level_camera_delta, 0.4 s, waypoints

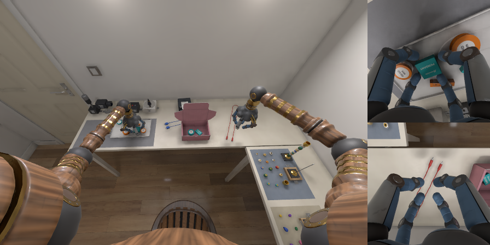R 400 758 556, 0 100 0, -73 0 69, 35, tips 0 -28 179, 27 0 179, 0 27 179, -27 0 179. L -397 921 626, 0 100 0, -91 0 -43, 64, tips 0 42 179, 42 0 179, 0 -42 179, -42 0 179. Base. Camera 943, 0 80 60, 100 0 0

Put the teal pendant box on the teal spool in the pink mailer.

R500500500500500500499t500500500i500500501m500500501r500500501 L500500500500498500487t500493500i492500500m500507500r507500500 B500500500
